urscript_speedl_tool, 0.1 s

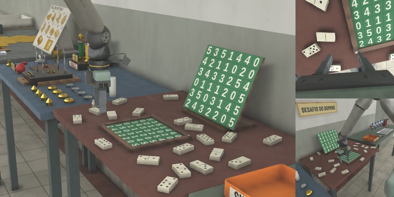R -154 412 1338, -1 100 0, 31 0 -95, 68. Base. Camera 475, 0 28 96, 100 0 0

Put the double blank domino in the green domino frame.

speedl(in_tool([0.145, -0.153, 0.066, -0.03, 0.07, 0.38]), a=5)
rq_move(97)
set_base([0.000, 0.000, 0.00])
